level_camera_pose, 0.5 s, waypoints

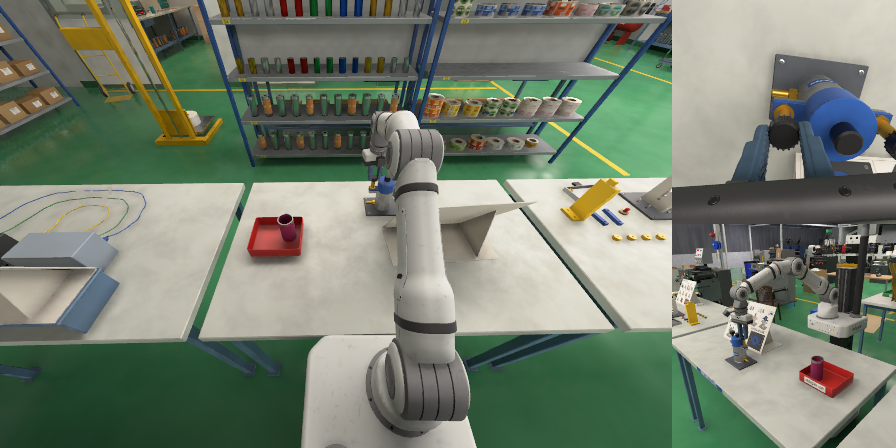R 158 567 760, 0 100 1, 97 0 23, 27. Base. Head 0 49. Camera 1604, 0 75 66, 100 0 0
R539642440500600501597500523027 B500500500 E500500

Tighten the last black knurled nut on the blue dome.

R540642440500600500550500587042
